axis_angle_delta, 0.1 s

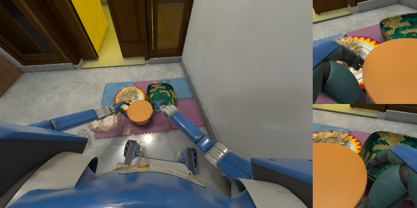R 535 99 132, -7 57 -82, 100 10 -1, 96, tips 13 -10 124, 21 102 125, 4 101 125. L 506 284 133, 10 -55 -83, -98 -20 1, 96, tips 13 10 124, 20 -104 125, 4 -103 125. Base. Camera 122 11 835, 56 7 -83, 13 -99 0

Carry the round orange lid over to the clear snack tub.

right position: -0.4 -0.1 -0.1; rotation: -0.15 -0.76 -0.64 0.2; gripper: 9.2; thumb: 0.3 0.3 0.1; index: 0.1 -0.1 0.0; middle: 0.0 0.0 0.0
left position: -0.3 -0.3 -0.1; rotation: 0.08 -0.63 -0.77 0.2; thumb: 0.2 -0.1 0.1; index: 0.1 0.1 0.1; middle: 0.0 0.0 0.0
base: 0.0 0.0 0.0
